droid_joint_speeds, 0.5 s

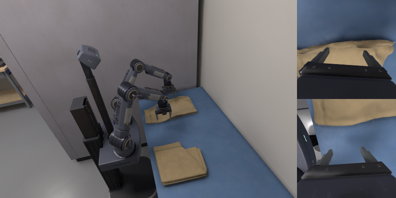R joints -50 34 -22 105 2 50 -60, 390 10 142, 0 14 -99, 100 -1 0, 91. L joints -5 39 -28 85 -2 53 74, 517 341 79, 0 0 -100, 100 -1 0, 110. Torso joints 484. Base. Camera 234 -966 1049, 5 81 -58, 98 -17 -14

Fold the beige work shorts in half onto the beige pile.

[0.11, 0.29, 0.09, -0.39, 0.08, 0.07, -0.02, 0.18, 0.00, 0.00, 0.00, 0.00, 0.00, 0.00, 0.00, 0.00, 0.000, 0.000, 0.000, 0.000]
